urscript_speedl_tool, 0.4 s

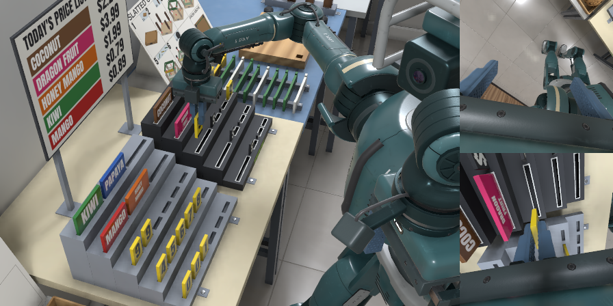R -69 834 1058, 0 100 0, 95 0 -31, 7. L 182 482 327, 0 100 0, -21 0 98, 110. Base. Camera 1025, 1 67 74, 100 -1 0

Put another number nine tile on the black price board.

speedl(in_tool([0.230, 0.001, -0.026, 0.00, 0.00, 0.00]), a=5) # right
rq_move(255) # right
speedl(in_tool([0.000, 0.000, 0.000, 0.00, 0.00, 0.00]), a=5) # left
rq_move(0) # left
set_base([0.000, 0.000, 0.000])
